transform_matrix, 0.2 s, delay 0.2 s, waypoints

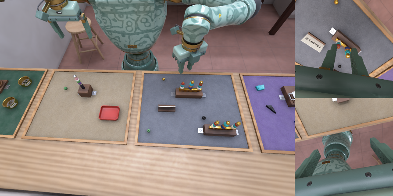R 373 -175 258, 0 0 -100, 0 -100 0, 110. L 460 273 164, 0 0 -100, -45 89 1, 30. Base. Camera 881 168 657, -49 -7 -87, -6 100 -5
right matrix: 1.000 0.000 -0.001 0.373 0.000 -1.000 -0.001 -0.175 -0.001 0.001 -1.000 0.258; gripper: 0.110
left matrix: -0.891 -0.453 -0.003 0.460 -0.453 0.891 0.004 0.273 0.001 0.005 -1.000 0.164; gripper: 0.030
base: 0.000 0.000 0.000

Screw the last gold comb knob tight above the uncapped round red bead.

right matrix: 1.000 0.000 0.000 0.372 0.000 -1.000 0.000 -0.176 0.000 0.000 -1.000 0.259
left matrix: -0.620 -0.785 -0.007 0.443 -0.785 0.620 0.004 0.248 0.002 0.008 -1.000 0.137
